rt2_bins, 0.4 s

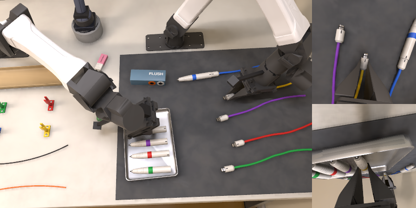R 389 203 19, -3 66 -75, -100 -6 -1, 17. L 288 456 14, 7 -38 -92, -96 -26 3, 15. Camera 672 244 758, -44 -2 -90, 3 100 -4

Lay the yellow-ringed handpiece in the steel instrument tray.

0 129 128 127 130 128 128 148 125 126 129 124 131 129 127
